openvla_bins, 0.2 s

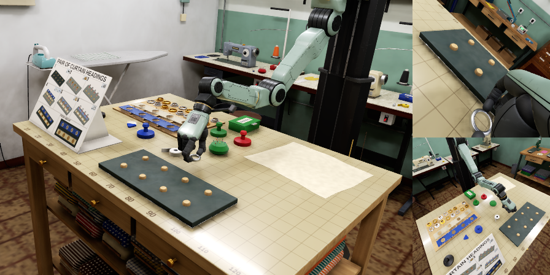R -43 75 1299, -6 92 38, -50 30 -81, 22, tips 22 28 128, 22 85 130, 8 53 78, -13 50 70. Base. Camera 595, 7 -92 -37

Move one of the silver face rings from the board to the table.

127 145 134 129 128 128 16 128 128 128 128 128 128 128 128 128 128 128 128 128 128 128
